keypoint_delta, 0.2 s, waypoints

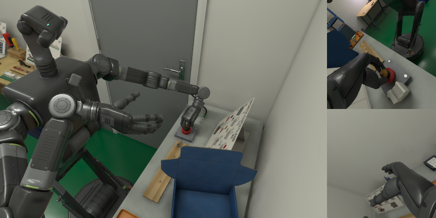R -47 397 468, 77 14 62, 61 14 -78, 96, tips 15 -12 123, 21 106 124, 4 106 125, -13 107 122, -28 104 102. L 137 891 874, -1 100 0, 71 0 71, 19, tips 15 -29 124, 23 -65 125, 6 -63 125, -10 -42 56, -22 -42 51. Base. Camera 962, 0 66 75, 100 0 0

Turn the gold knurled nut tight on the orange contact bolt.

R500500500499500500500500500t500500500 L500500500502499490497499511t500500500r500500500l500500500 B500500500
